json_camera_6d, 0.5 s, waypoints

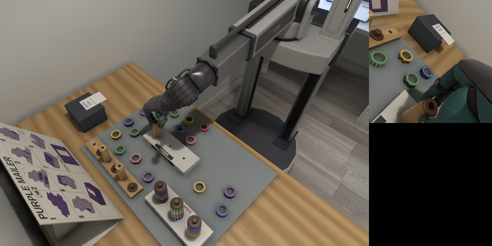R -99 1 909, 1 64 77, -82 -43 37, 15, tips 13 32 122, 24 64 123, 6 62 122, -8 28 67, -17 30 58. Base. Camera 805, -1 -64 -77
{"arm": {"position": [-0.099, 0.001, 0.909], "rotation": [-0.568, 0.636, -0.522, -0.823, -0.431, 0.371], "gripper": 0.015, "thumb": [0.013, 0.032, 0.122], "index": [0.024, 0.064, 0.123], "middle": [0.006, 0.062, 0.122], "ring": [-0.008, 0.028, 0.067], "little": [-0.017, 0.030, 0.058]}, "base": [0.000, 0.000, 0.000]}

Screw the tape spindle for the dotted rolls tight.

{"arm": {"position": [-0.100, 0.003, 0.910], "rotation": [-0.886, 0.366, -0.284, -0.463, -0.679, 0.570], "gripper": 0.001, "thumb": [0.021, 0.063, 0.107], "index": [0.021, 0.045, 0.118], "middle": [0.005, 0.048, 0.116], "ring": [-0.008, 0.029, 0.063], "little": [-0.016, 0.031, 0.057]}, "base": [0.000, 0.000, 0.000]}
